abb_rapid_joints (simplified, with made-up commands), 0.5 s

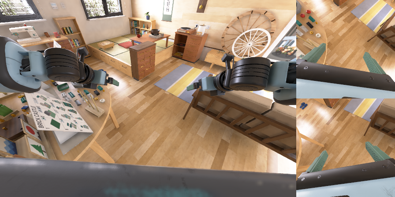R joints 128 57 -114 127 61 -63 -108, 489 -228 375, 66 9 -74, 14 -99 0, 110. L joints 129 57 -113 127 63 -64 -109, 491 230 387, 66 -8 -74, -13 -99 0, 110. Torso joints 505. Base. Head 3 45. Camera 112 4 672, 70 4 -71, 5 -100 0
T_ROB_R: MoveAbsJ [128.3,56.7,-113.9,127.5,61.5,-62.6,-108.1], v10, fine, tool0;
T_ROB_R: g_MoveTo 110.0;
T_ROB_L: MoveAbsJ [129.3,56.7,-112.8,126.8,63.5,-63.7,-108.9], v10, fine, tool0;
T_ROB_L: g_MoveTo 110.0;
Set_torso [504.9];
Set_base [0.0,0.0,0.0];
Set_head [2.9,45.3];

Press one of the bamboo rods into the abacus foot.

T_ROB_R: MoveAbsJ [128.4,56.8,-113.8,127.8,61.4,-62.7,-108.0], v100, fine, tool0;
T_ROB_L: MoveAbsJ [129.4,56.9,-112.7,127.1,63.4,-63.8,-108.7], v50, fine, tool0;
Set_base [29.1,-7.8,2.5];
Set_head [3.0,45.2];
